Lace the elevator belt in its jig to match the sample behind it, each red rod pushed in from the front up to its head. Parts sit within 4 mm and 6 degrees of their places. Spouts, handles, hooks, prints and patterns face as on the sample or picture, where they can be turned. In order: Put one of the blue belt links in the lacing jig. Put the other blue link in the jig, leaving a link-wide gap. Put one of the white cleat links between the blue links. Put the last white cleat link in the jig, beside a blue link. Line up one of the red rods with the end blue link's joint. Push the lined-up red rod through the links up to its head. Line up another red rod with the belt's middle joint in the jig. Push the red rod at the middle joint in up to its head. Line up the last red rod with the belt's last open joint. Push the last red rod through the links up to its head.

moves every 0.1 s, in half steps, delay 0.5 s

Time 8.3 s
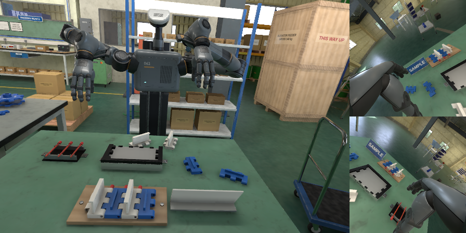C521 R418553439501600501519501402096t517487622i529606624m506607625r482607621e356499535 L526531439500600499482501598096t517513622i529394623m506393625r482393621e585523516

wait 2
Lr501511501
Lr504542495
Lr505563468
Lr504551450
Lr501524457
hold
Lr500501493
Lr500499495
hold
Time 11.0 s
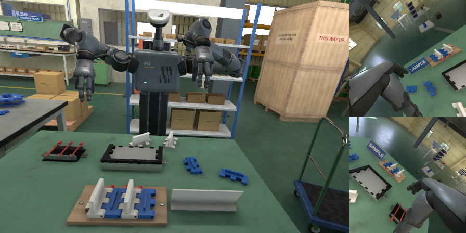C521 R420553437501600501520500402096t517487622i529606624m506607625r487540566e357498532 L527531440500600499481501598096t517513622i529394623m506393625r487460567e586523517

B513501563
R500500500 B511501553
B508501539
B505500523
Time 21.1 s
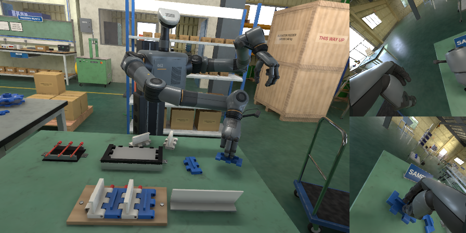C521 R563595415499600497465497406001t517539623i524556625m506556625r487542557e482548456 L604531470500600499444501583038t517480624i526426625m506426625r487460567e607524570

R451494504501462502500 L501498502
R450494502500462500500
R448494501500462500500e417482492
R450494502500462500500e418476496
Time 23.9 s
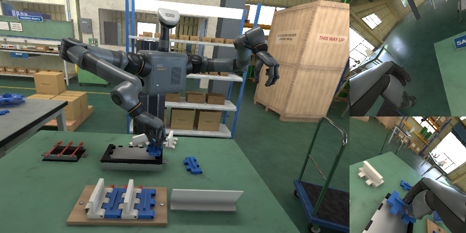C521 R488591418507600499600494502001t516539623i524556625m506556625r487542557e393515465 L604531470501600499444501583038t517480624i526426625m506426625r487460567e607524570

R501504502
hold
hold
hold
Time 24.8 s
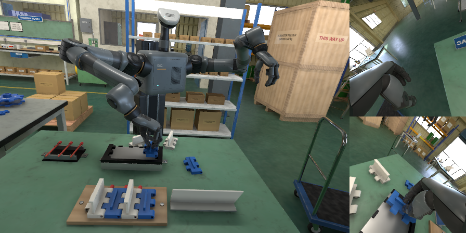C521 R485593418506600500599494511001t516539623i524556625m506556625r487542557e393515464 L604531470501600499444501583038t517480624i526426625m506426625r487460567e607524570

R500506500
R499508498
R500508497t502517493r500501499
R500508497
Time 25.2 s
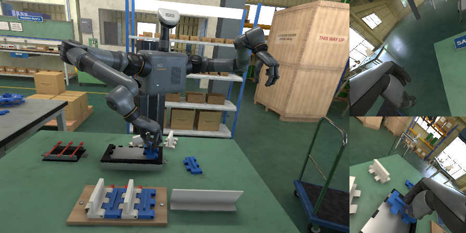C521 R485594418507600502599493511001t516539623i524556625m506556625r487542557e393516463 L604531470501600499444501583038t517480624i526426625m506426625r487460567e607524570

R500508500
R500506503
R500504503
R500502503
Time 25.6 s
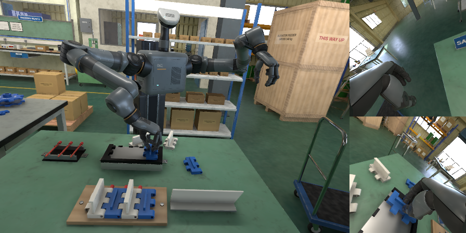C521 R485596417507600502599493511001t516539623i524556625m506556625r487542557e394517463 L604531470501600499444501583038t517480624i526426625m506426625r487460567e607524570

hold
R498500501
hold
Rt501513496i499492497m500493497
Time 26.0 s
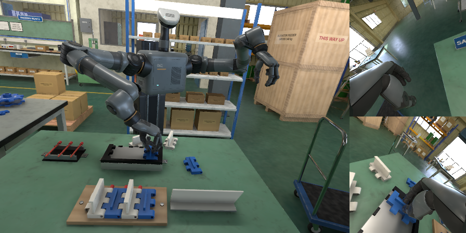C521 R485598417507600502599493511001t517539623i524556625m506556625r486543556e394518462 L604531470501600499444501583038t517480624i526426625m506426625r487460567e607524570

Rt500504499i500497499m500498499
R500498500t500499500i500501500m500501500
R500496500t500499500i500502500m500501500
R500492500t500499500i500502500m500502500
R500482500t500498500i500502500m500502500
R504474502500498500500t500495500i500505500m500506500r500499502
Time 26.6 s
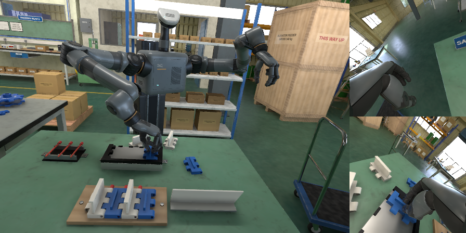C521 R485598418507600502599493511001t516539623i524556625m506556625r486543556e394518463 L604531470501600499444501583038t517480624i526426625m506426625r487460567e607524570

R520468500t500490500i501509500m500509500r500499505
R545466497501496502500i501507500r500499505
R574476493500494503500r500499505e540522460
R596490492500494503500r500499505e558530450
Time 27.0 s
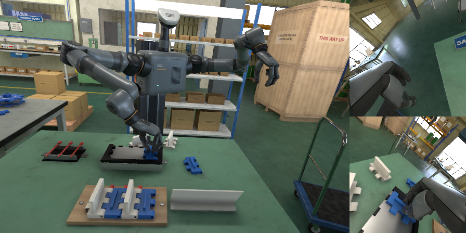C521 R485597418507600502599493511005t516536624i525559625m506558625r486543556e394518463 L604531470501600499444501583038t517480624i526426625m506426625r487460567e607524570

R607506491500494500500r500499505
R606516492500494500500
R598522492498496501500
R587526493498496501500
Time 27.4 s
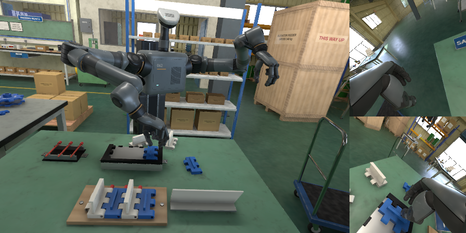C521 R491590417506600502599494513023t516528624i525567625m506566625r487542561e395518461 L603530470501600499444501583038t517480624i526426625m506426625r487460567e607524570

R565526494 L497500500
R542522496497498500500
R523518498
R512512499500498500500
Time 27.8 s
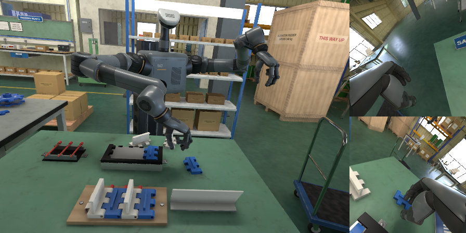C521 R514592415504600503598495518024t516526623i525567625m506567625r487540566e409526450 L604531470501600499444501583038t517480624i526426625m506426625r487460567e607525570

R504508499
R503506500
hold
R500502500
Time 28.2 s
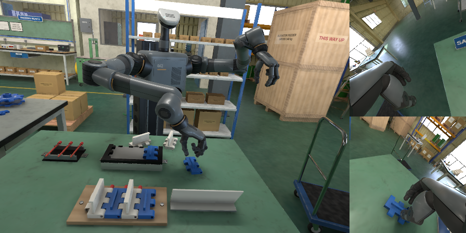C521 R527597414503600502598496520024t516526624i525567625m506567625r487540566e422533445 L604531470501600499444501583038t517480624i526426625m506426625r487460567e607525570

L501500502
hold
hold
R501500502
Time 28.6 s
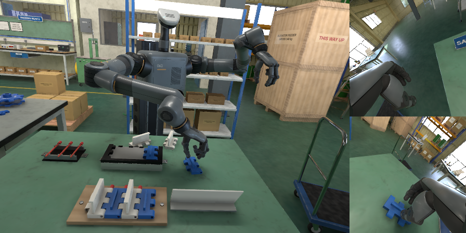C521 R528599414503600503598496520024t516526624i525567625m506567625r487540566e425535444 L603531470501600499444501583038t517480624i526426625m506426625r487460567e607525569

Rt501503500i500497500m500496500
R500506500t501505500i500495500m500494500
R500512500i500495500m500494500
R500524500t500504500i499495500m500494499
R500530500t500504500i499495500m500494500
R500526500499500498500t500504500i499495500m500494500
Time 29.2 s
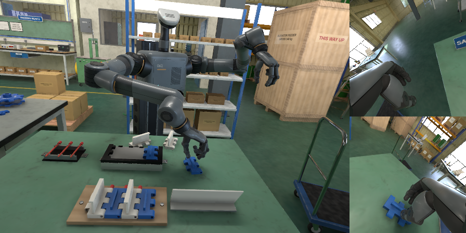C521 R528599414503600502598496520024t516526624i525567625m506567625r487540566e425535444 L604531470501600499444501583038t517480624i526426625m506426625r487460567e607525570

R500516500t500504500i499494500m500495500
R500508500t500504500i499494500m500495500
Rt499500500m500499500
Rt500507497i500497498m500496497r500500499
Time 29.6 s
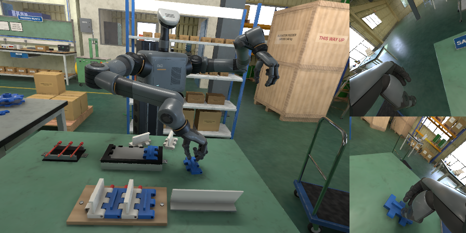C521 R528602414503600502598496520013t517531624i525562625m506560625r487540566e425536444 L604531470501600499444501583038t517480624i526426625m506426625r487460567e607525570

Rt502515495i500495497m500493496r500500497
Rt502520492i499493496m500491495
Rt502518493r500500497
R498492501i499491496m500490495r500500497
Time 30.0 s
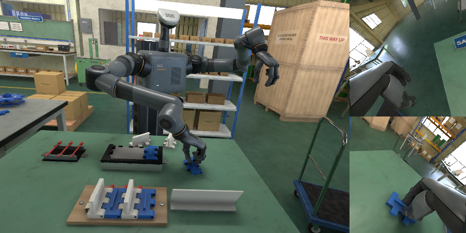C521 R528605414504600502598496520004t517535624i524555625m506555625r487540566e425538445 L603531470501600499444501583038t517480624i526426625m506426625r487460567e607525570

R500478500t502517494
R502454499r500500497e494472499
R501436502
R500426503r500501497
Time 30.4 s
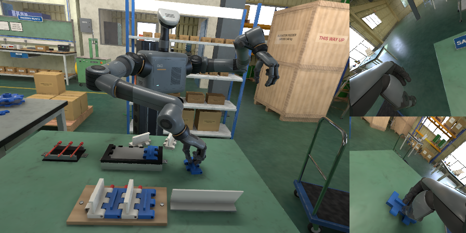C521 R528606414504600502598496520001t517537623i524554624m506554624r487540564e425538445 L604531470501600499444501583038t517480624i526426625m506426625r487460567e607525570

R498428501
R500446500
R502466499r500501499
hold
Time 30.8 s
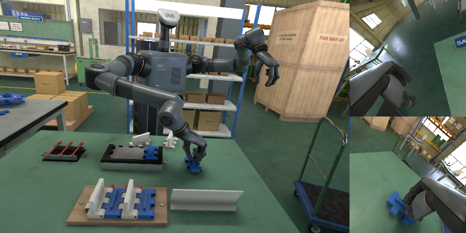C521 R528601414504600502598496520001t517537623i524554624m506553624r487540561e425535444 L604531469500600499444501583038t517480624i526426625m506426625r487460567e607525570

R500494500
hold
hold
B500500499
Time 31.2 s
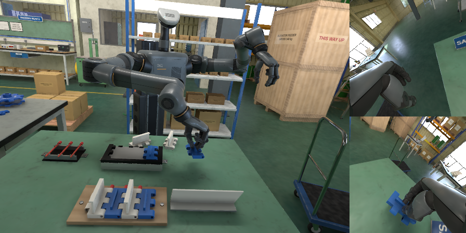C521 R528587414504600502598496520001t517537623i524555624m506553624r487541558e423530445 L604531470501600499444501583038t517480624i526426625m506426625r487460567e607525570

B499500492
B497500480
L497498500 B494500464
R494498499 B492500450
B491501439
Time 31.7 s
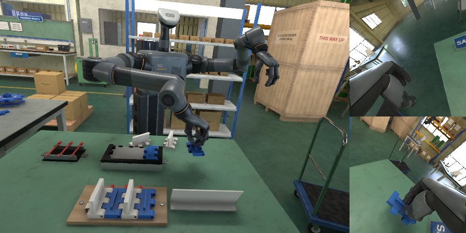C521 R528585414504600502598496520001t517537623i524555624m506553624r487542557e423529445 L604531470501600499444501583038t517480624i526426625m506426625r487460567e607525570

R493498500 L494498499 B490501431
B489501427
B488501425
B488501425
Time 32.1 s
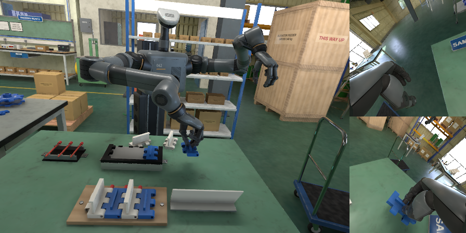C521 R520586413504600502599496516001t517537623i524555624m506553624r487542557e417529448 L599531464500600499448501586038t517480624i526426625m506426625r487460567e606525564

B489501428
B490501435
B491501445
B493500457
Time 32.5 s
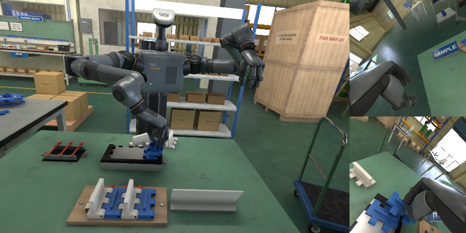C521 R487586411504600501600496496001t517537623i524555624m506553624r487542557e393529466 L574531446500600499466501594038t517480624i526426625m506426625r487460567e602525542

R504498499 L504500502 B495500470
B497500484
R506498498 L506502501
hold
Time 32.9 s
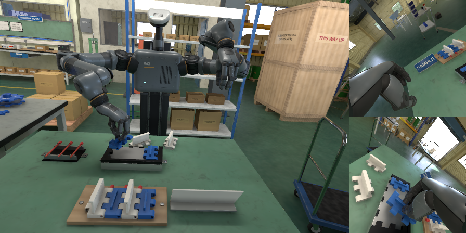C521 R452585416504600500597496475001t517537623i524555624m506553624r487542557e372529490 L544531433500600499487501599038t517480624i526426625m506426625r487460567e592524521

hold
hold
hold
hold
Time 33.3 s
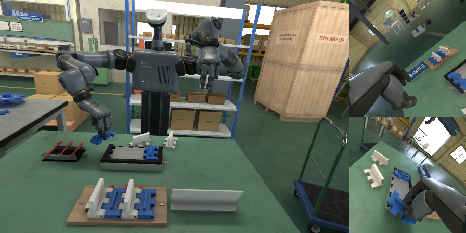C521 R437585422504600500594496465001t517537623i524554624m506553624r487542557e364529503 L530530429500600499497501600038t517480624i526426625m506426625r487460567e586524511

hold
hold
R509500498500496500500 L491508504500498500500
R520502497500490500500 L479518508500494503500
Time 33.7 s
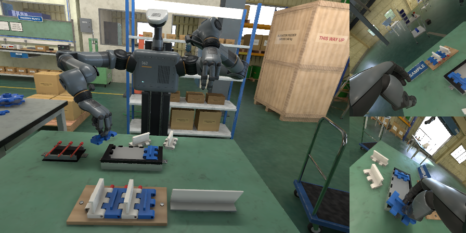C521 R438585421504600500594496466001t517537623i524555624m506553624r487542557e365529503 L531531429500600499496501600038t517480624i526426625m506426625r487460567e587525512

R538504494500482500500 L461536514498486504500
R556506491500474500500 L444550519499480506500
R569510489499466498500 L432562523499478506500
R573512488499464498500 L426570525498476507500
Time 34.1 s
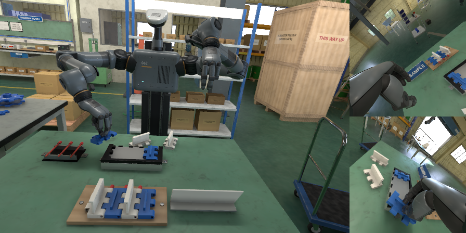C521 R438585421504600500594496466001t517537623i524555624m506553624r487542557e365529503 L531531429500600499496501600038t517480624i526426625m506426625r487460567e587525512

R569514489500466500500 L423572527498476507500
R564514490499468498500 L421570528498476507500
R548512492499474498500e557506470 L423570530496474505500
R531512495500484500500 L424572529495474506500
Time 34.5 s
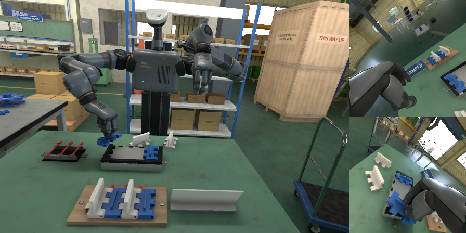C521 R445586420504600500597496478001t517537623i524555624m506553624r487542557e370532497 L523538432497600498487501599038t517480624i526426625m506426625r487460567e585528510

R516510498500490500500 L423570527495476506500e451532467
R506510501 L423572527496476505500e447514465
R500506500 L423572527495476506500e447500465
R500504500 L426572527495474506500e443484463
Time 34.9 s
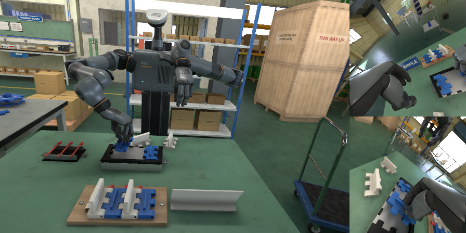C521 R460590418506600501600494504001t517537623i524555624m506553624r487542557e385537487 L506553437493600496469502595038t517480624i526426625m506426625r487460567e579535503

R500502500 L432570525495476506500e438474463
L441566521495478504500e437486469
L456552518495482504500e449508481
R501500502500498500500 L469538513497488502500e463520490
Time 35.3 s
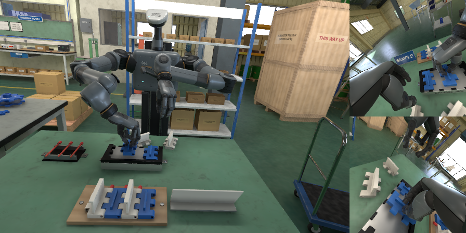C521 R465592417506600502599494513001t517537623i524555624m506553624r487542557e391538484 L490569442489599491452503588038t517480624i526426625m506426625r487460567e568542496

L483524507500494503500e478518497
R501498502 L491516504500496503500e490514500
L497508502e496508501
L497506502e497502500
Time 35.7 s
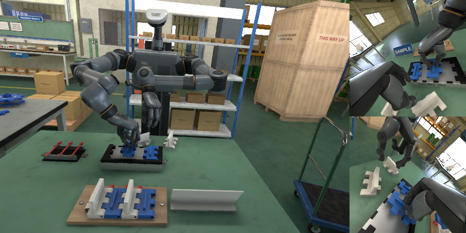C521 R465593417506600502599494513001t517537623i524555624m506553624r487542557e391538484 L475584448488598485437504577038t517480624i526426625m506426625r487460567e554539488

hold
L500500500500498500500
hold
hold
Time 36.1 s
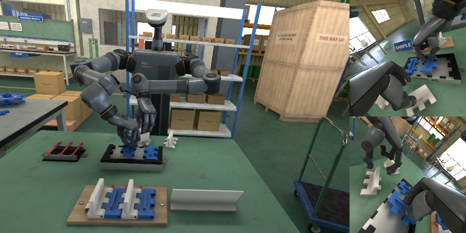C521 R465593417506600502599494514001t517537623i524555624m506553624r487542557e392538484 L470590449487598483432504573038t517480624i526426625m506426625r487460567e548542487

hold
hold
hold
R503498500 L501500502
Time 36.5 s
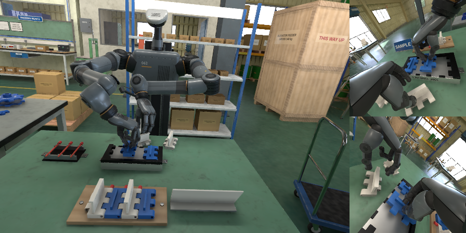C521 R465593417506600502599494514001t517537623i524555624m506553624r487542557e392538484 L470591449487598483431504572038t517480624i526426625m506426625r487460567e548543487

hold
hold
Rt503518493i499492497r500501499
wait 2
R500500500500500503500
R497502500501500504500
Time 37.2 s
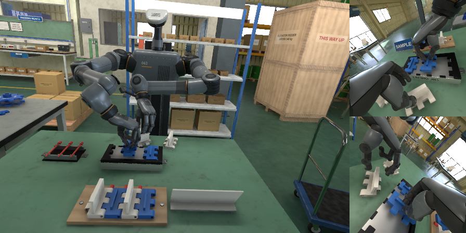C521 R465593417506600502599494514001t517537623i524555624m506553624r487542557e392538484 L470591450487598483431503572038t517480624i526426625m506426625r487460567e548543487

R497506500
R500510500
R500510497
R500508497
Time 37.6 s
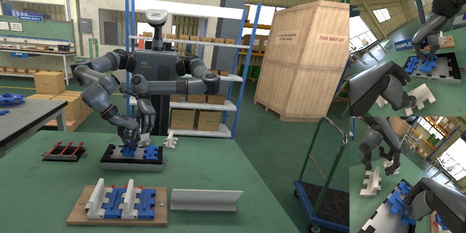C521 R465593417505600502599494514000t518537623i524555624m506553624r486543556e392538484 L470591450487598483431503572038t517480624i526426625m506426625r487460567e548543487

R500508497
R500508500
R501508502
R500508503
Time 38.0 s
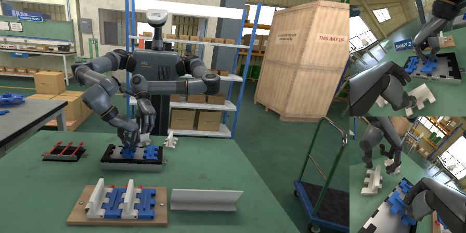C521 R465595417504600502599496514000t518537623i524555624m506553624r486543556e393539484 L470591450487598483431503572038t517480624i526426625m506426625r487460567e548543487

hold
hold
Rt501517493
hold
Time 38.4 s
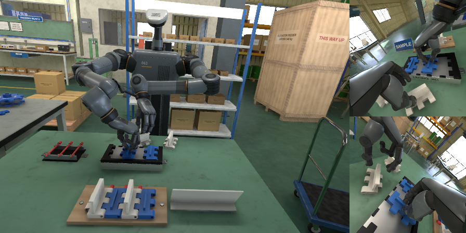C521 R465597416504600502599496514000t518537623i524555624m506553624r486543556e393540484 L470591450487598483431504572038t517480624i526426625m506426625r487460567e548543487

Rt501513496i499493498m500493497 L500500500t500497500i500503500m500503500
Rt501504499i500498499m500498499 L500506500t500494500i499506500m500505500
R501498502t500499500i500501500m500501500 L500512500m500505500
R501496502t500499500m500501500 L500524500t500495500i499506500m500505500
R498492501t500499500i500502500m500502500 L500532500t500496500i499506500m500505500
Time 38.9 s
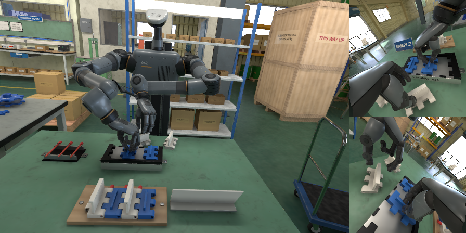C521 R465598416504600502599496514000t517537623i524555624m506553624r486543556e393540484 L470591449487598483431503572038t517480624i526426625m506426625r487460567e548543487

R498482501t500498500i500502500m500502500 L501538502t500496500i499506500m500505500
R496472501t500495500i501506500m500507500r500499502 L500538500t500496500i499506500m500505500
R476466505t500489500i501512500m500513500r500499505 L500528500t500496500i499506500m500505500
R450462510500500503500t500485500i501515500m500517500r500499505 L500516500t500495500i499506500m500505500
R425460516t500489500r500499505 L500508500t500495500i499507500m500505500
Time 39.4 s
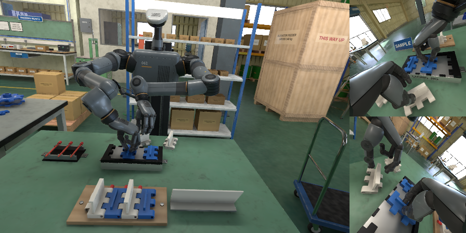C521 R465597417504600502599496514004t517535623i524557625m506555625r486543556e393540484 L470594449487598483431503572027t517475624i525432625m506432625r487460567e548544487

R408458520r500499505e433472534 L498502501t500495500i499507500m500505500
R401462521500500503500r500499504 Lt500495500m500505500e500492497
R405464520r500499503 Lt500500499i500503499m500506500
R423472517 L501500502499502498500t500495498i499507498m500502499
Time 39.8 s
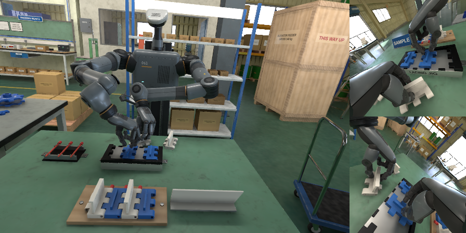C521 R463592417504600502599496514016t517530623i525563625m506562625r487542558e391538485 L470602449487598483431503572015t517470624i525440625m506438625r487460567e547547488

R441480511 Lt501487496i499510497m500503498r500500498
R462488508 Lt502479493i499512496m500505496r500500497
R476492505 L502498499t503477492i499513495m500506496
R487496502500500503500 L502492499r500500497
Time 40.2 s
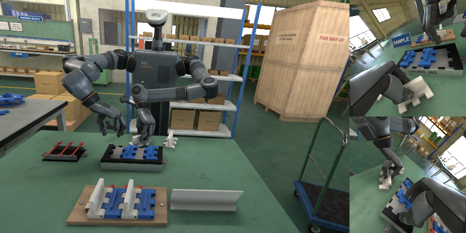C521 R444584421502600501599498514038t517519623i526574625m506574625r487541565e377532491 L470603449487598483431503572006t517466624i524445626m506444625r487460567e547547488

R493498500 L502482499i499510496r500500497
R497498500 L499464498r500500497
R498498501 L500450500
L500456503m500507497r500500497
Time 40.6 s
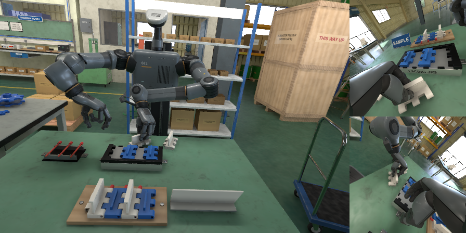C521 R430579423502600501599498514039t517519623i526574625m506574625r487540566e370530497 L469602449487598483432504573003t516466624i524448626m506447624r487460565e547547488

L500470500
L500484500
Lm500507496r500499498
hold
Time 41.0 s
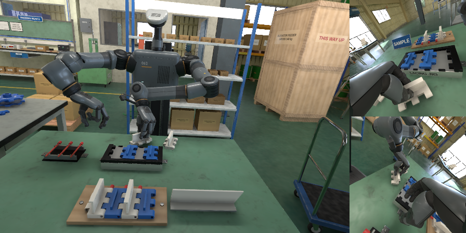C521 R428578423500600501599500514039t517519623i526574625m506574625r487540566e369530498 L470599449487598483432504573001t516465624i524448625m506447623r487460561e548546487

hold
L500496497500504500500t504479493r500498499
L501496494501510502500
L503494490501518502500e522482503
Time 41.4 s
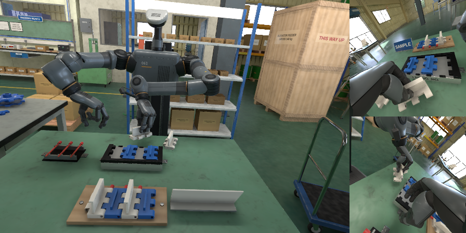C521 R428578424500600501599500514039t517519623i526574625m506574625r487540566e369530498 L470592449488598483432504573001t516465624i524448625m506447624r487460558e548543487

L502490486501526502500
L504488482501534502500
L503488480504538502500
L505488479504538502500
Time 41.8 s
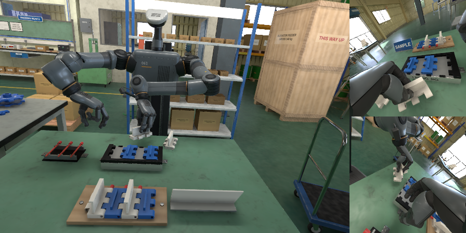C521 R428578424500600501599500514039t517519623i526574625m506574625r487540566e369530498 L470592449487598483432504574001t516465624i524448625m506447623r487458557e548543487

L505488479503536500500
L505490479503538500500e532478513
L503490478503538500500e529478513
L503488478503538500500e527482513
